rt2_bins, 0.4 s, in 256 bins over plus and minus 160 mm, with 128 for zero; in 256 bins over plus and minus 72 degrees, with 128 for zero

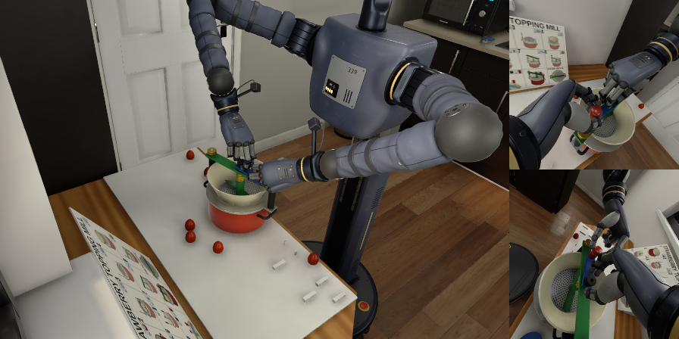R 402 -68 213, 0 0 -100, 9 100 0, 32, tips 15 23 125, 24 70 125, 6 70 126, -10 40 66, -21 39 59. L 392 8 224, -18 -78 -60, -98 22 0, 19, tips 15 -28 124, 24 -61 125, 6 -64 125, -10 -43 56, -22 -42 51. Camera 925 634 827, -51 -63 -59, -80 59 6

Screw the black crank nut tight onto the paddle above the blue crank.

0 128 128 128 128 128 188 171 128 128 128 128 128 128 128 128 128 128 128 128 128 128 128 128 128 128 128 128 128 243 128 128 128 128 128 128 128 128 128 128 128 128 128 128 128
